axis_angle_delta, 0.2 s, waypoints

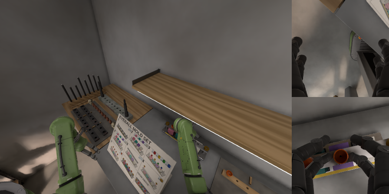R 567 -280 100, 36 -47 -80, -77 -63 2, 34, tips 19 -25 146, 18 25 146, -18 23 146, -18 -23 146. L 370 380 136, 0 0 -100, 0 -100 0, 126, tips 18 74 147, 18 -74 147, -18 -74 147, -18 74 147. Base. Camera 120 7 746, 80 6 -59, 7 -100 0

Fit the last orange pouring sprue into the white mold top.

right position: 0.0 -0.1 1.5; rotation: -0.97 0.21 -0.11 0.3; thumb: 0.0 0.0 0.0; index: 0.0 0.0 0.0; middle: 0.0 0.2 0.0; ring: 0.0 -0.2 0.1
left position: 0.0 -0.1 0.0; rotation: 0.33 -0.94 0.05 0.1
base: 0.0 0.1 0.0
